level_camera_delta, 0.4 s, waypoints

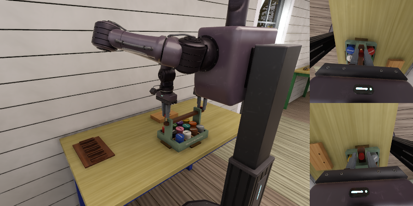R 288 416 985, 1 100 0, 60 0 -80, 30. L 56 383 807, 0 100 0, -60 0 80, 16. Base. Camera 575, 0 37 93, 100 0 0

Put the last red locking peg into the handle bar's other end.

R501499500499500501470 L499500500501500499484 B500500500
